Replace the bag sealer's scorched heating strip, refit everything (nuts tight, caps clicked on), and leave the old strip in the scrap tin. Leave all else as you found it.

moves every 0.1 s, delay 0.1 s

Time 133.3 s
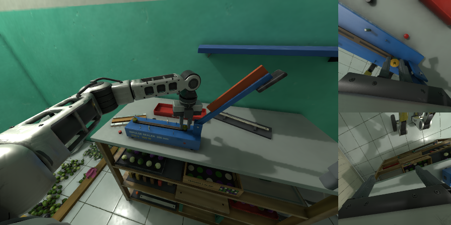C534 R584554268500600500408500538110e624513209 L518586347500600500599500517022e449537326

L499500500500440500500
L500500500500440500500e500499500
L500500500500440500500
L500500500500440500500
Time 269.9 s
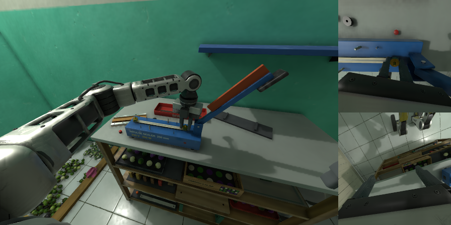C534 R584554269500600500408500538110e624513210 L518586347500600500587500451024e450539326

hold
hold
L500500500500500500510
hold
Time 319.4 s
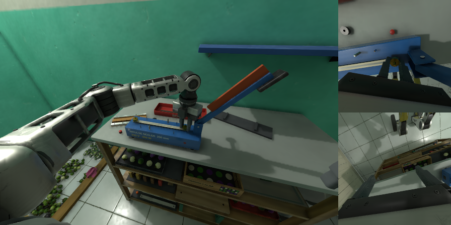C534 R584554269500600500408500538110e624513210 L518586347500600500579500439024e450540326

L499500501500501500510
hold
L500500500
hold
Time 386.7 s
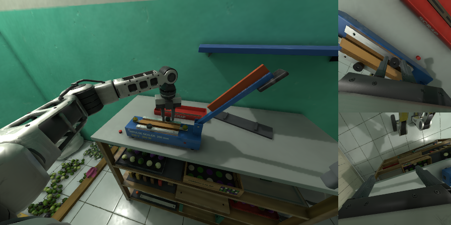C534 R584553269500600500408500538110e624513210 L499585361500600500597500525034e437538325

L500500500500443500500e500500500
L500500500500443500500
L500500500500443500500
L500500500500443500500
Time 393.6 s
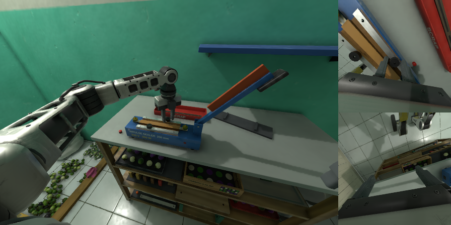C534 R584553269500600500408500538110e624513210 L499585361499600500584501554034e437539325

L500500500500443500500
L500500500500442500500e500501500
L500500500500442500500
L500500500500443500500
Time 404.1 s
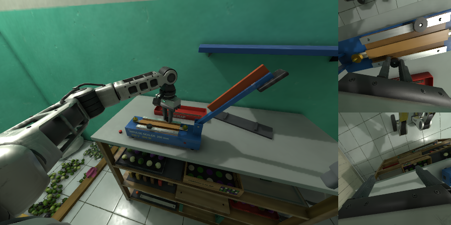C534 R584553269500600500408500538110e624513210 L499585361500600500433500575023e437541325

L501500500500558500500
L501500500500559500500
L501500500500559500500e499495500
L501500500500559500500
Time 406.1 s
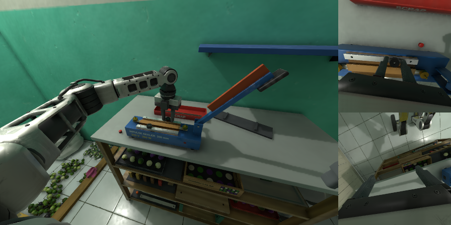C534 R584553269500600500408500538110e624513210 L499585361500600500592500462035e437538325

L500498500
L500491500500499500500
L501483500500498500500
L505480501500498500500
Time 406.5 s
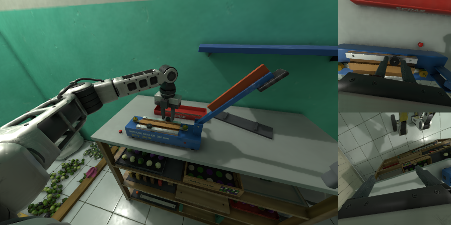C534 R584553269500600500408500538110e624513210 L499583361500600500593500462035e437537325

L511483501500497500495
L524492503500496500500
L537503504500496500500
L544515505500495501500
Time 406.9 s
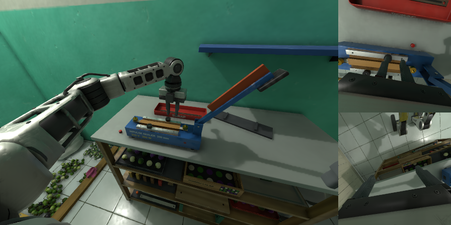C534 R584553269500600500408500538110e624513210 L506577362500600500594500467030e443534326

L542525505500494500500
L533535504500494500500
L522540503501495500500
L511535501501496500500e511512497
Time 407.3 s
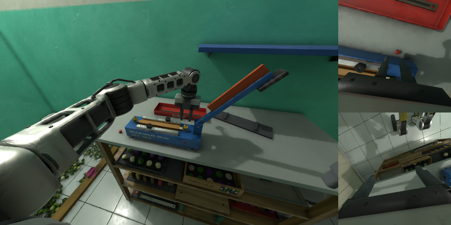C534 R584553269500600500408500538110e624513210 L522589364499600499597501475030e461538325

L504525500500497499500
L501512501
hold
L500500500
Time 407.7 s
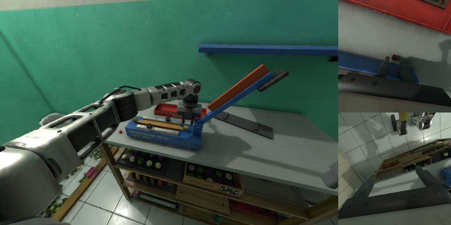C534 R584553269500600500408500538110e624513210 L524598364500600500598500478030e464542324

hold
hold
L499503500
L499507500
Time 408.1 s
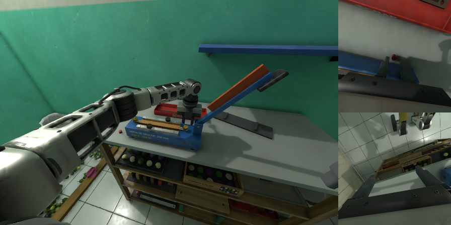C534 R584553269500600500408500538110e624513210 L524598364500600500598500478030e464542324

L499513500501500500500
L500516500
L500513500
L500508500
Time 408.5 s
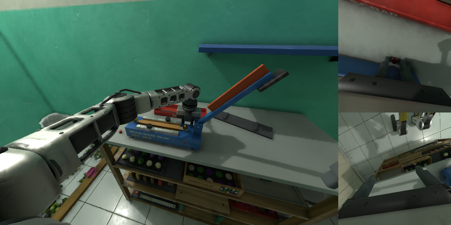C534 R584553269500600500408500538110e624513210 L524604364500600501598500478030e464545324

hold
hold
hold
L500500500500500500470
hold
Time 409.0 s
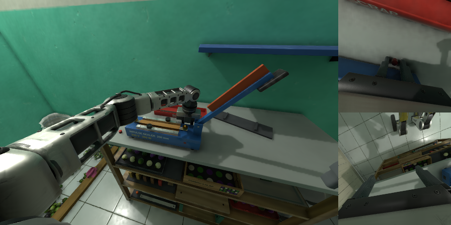C534 R584553269500600500408500538110e624513210 L524605364500600501598500478030e464546324

hold
hold
L500495500
L500486500
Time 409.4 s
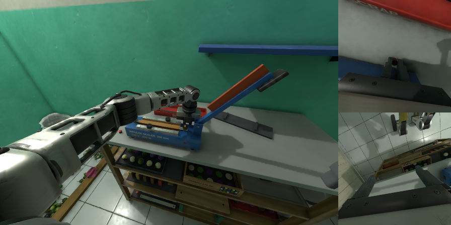C534 R584553269500600500408500538110e624513210 L524605364500600501598500478015e464546324

L500479500
L500477500
L500476500
L500473500
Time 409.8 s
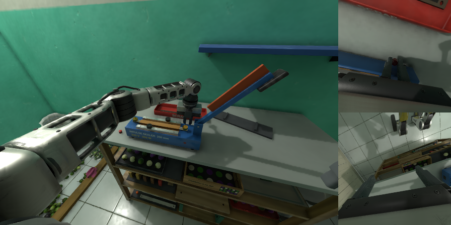C534 R584553269500600500408500538110e624513210 L524596364500600501598500478015e463543325

L498468495
L496461489
Re500500500 L493460479e484481503
L490465469e478484503
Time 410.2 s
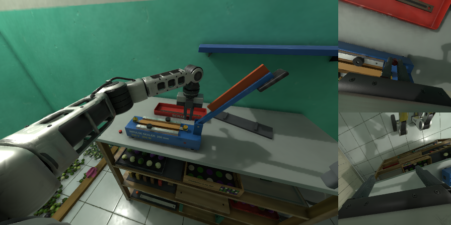C534 R584553269500600500408500538110e624513210 L523581361500600501598500478015e461537325

L489479466
L490494471
L493507481
L498515491
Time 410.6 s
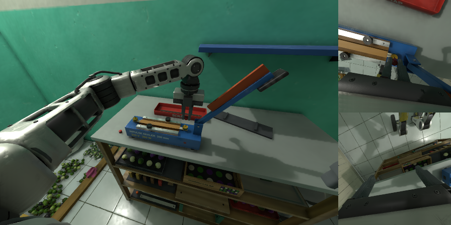C534 R584553269500600500408500538110e624513210 L518574348500600501598500478015e451533326

L500515498
hold
L500502500
hold
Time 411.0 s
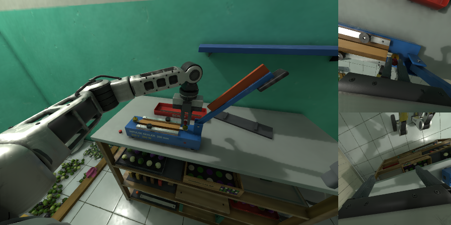C534 R584553269500600500408500538110e624513210 L518579347500600501598500478015e450536326

hold
L501504501499500500500
L501508501
L501509501
L500508500
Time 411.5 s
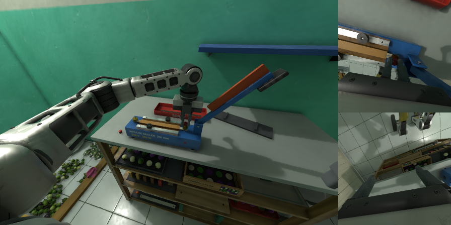C534 R584553269500600500408500538110e624513210 L518581347500600500598500478015e450536326

L500507500
L500507500
L500508500
L500510500
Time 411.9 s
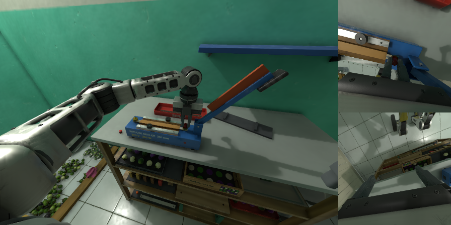C534 R584553269500600500408500538110e624513210 L519582347500600500598500478015e450538327

L500512500
L500513500
L500513500
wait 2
L500509500
L500505500
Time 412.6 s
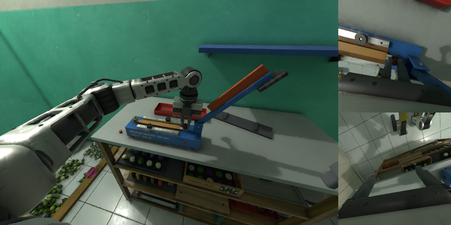C534 R584553269500600501408500538110e624513210 L519583347500600501598500478015e450538327

L500501500
L500498500
L501497500
hold
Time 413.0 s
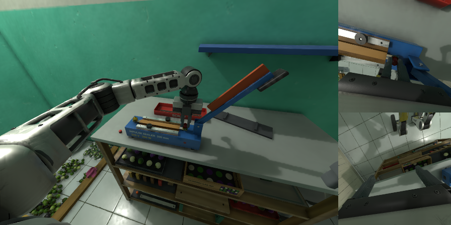C534 R584553269500600500408500538110e624513210 L518582347500600500598500478015e450538326

hold
L500500500
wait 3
L500500500500500500513
hold
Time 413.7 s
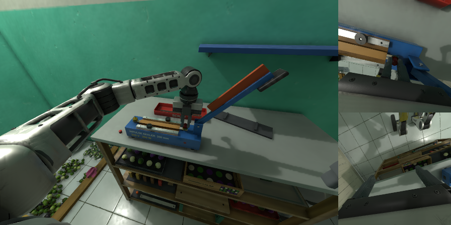C534 R584553269500600500408500538110e624513210 L518583347500600500598500478015e450538326

hold
hold
L500496500
L500487500500499500500
L498479500
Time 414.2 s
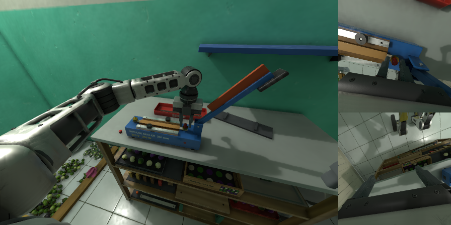C534 R584553269500600500408500538110e624513210 L518582347500600500598500478028e450537326

L491479501500499500500
L479484504500498500503
L464493506
L453499508500498500500
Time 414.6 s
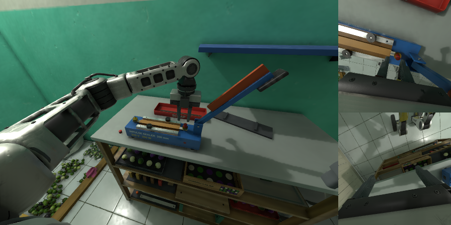C534 R584553269500600500408500538110e623513210 L514574348500600500598500480031e447534326

L448503509499497500500
L448504509499497501500
L448504508500498501500e457499487
L448503508500498500500
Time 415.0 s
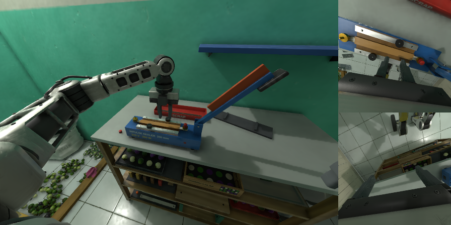C534 R584553269500600500408500538110e624513210 L493574351500600500599500484031e429536323

L448503508500497500500
L448503509
L449504509500498501500
L449504509500497500500
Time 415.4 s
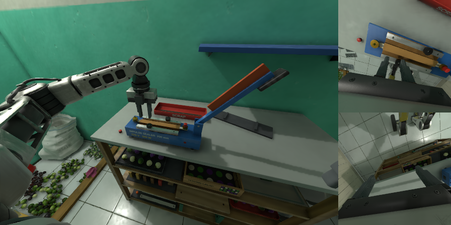C534 R584553269500600500408500538110e624513210 L471575355500600500599500487031e412535316

L448505509500497500500
L449509508500497500500
L453517507
L460527507500498500500
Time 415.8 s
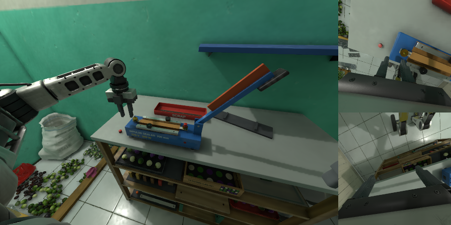C534 R584553269500600500408500538110e624513210 L449578359500600500600500491031e400536307

L472537505500497501500
L485540503500497501500
L494533501e497503496
L498522500
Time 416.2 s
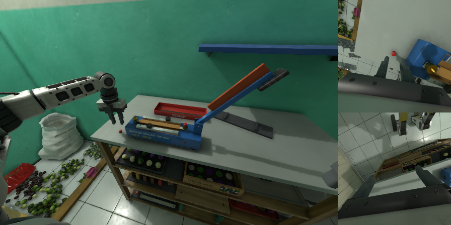C534 R584553269500600500408500538110e624513210 L436592361500600500600500494031e395539302

L500510500
hold
hold
L501502500
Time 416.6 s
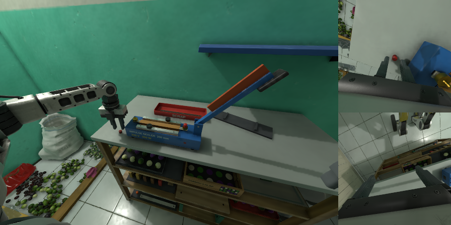C534 R584553269500600500408500538110e624513210 L435598361500600500600500495031e394540302

L501506500
L501512499
L500515499
L500513500
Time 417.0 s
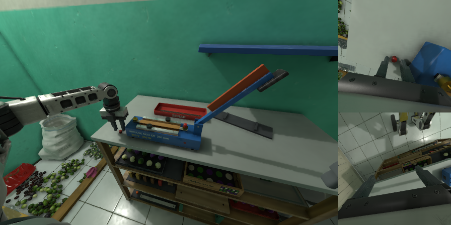C534 R584553269500600500408500538110e624513210 L436602361500600500600500495031e395540302

L500508500
L500504500
hold
hold
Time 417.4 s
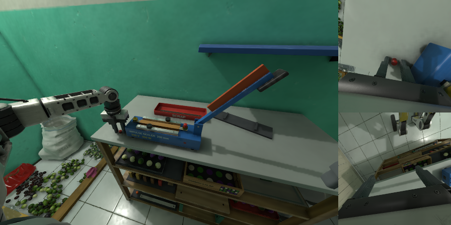C534 R584553269500600500408500538110e624513210 L436605361500600500600500495031e395541302

hold
L500500500500499500469
hold
hold
hold
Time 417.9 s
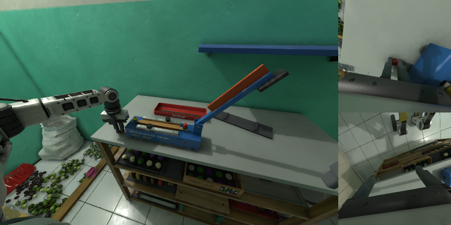C534 R584553269500600500408500538110e624513210 L436605361500600500600500496015e395541302

L500495500
L500486500
L500479500
L500477500
L502473500
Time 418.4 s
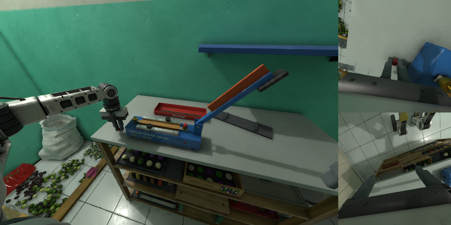C534 R584553269500600500408500538110e624513210 L436600361500600500600500496015e395540302

L506466501
L514462501
L524461502
L533465503
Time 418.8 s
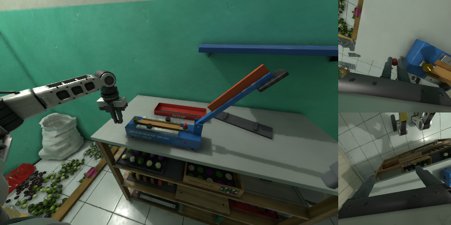C534 R584553269500600500408500538110e624513210 L439586361500600500600500496015e396538303

L539472503e523492521
L537483502e521492518
L528495502
L517506502
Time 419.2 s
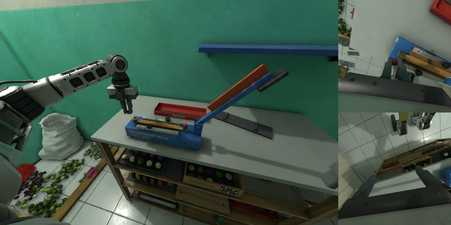C534 R584553269500600500408500538110e623513210 L454574362500600500600500496015e405535312

L507514501
L501514500
L499508500
L500502500
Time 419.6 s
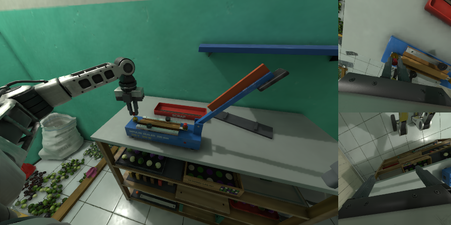C534 R584553269500600500408500538110e624513210 L458578362500600500600500496015e407536313

hold
hold
L500504501500501499500
L500508501
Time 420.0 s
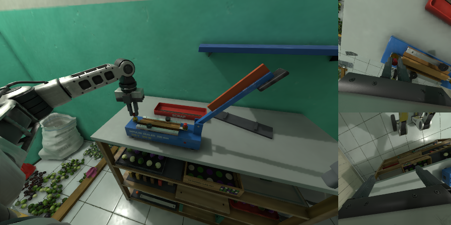C534 R584553269500600500408500538110e624513210 L458578363500600500600500495015e407536313

L500509500
L500508500
L500508500
L500507500
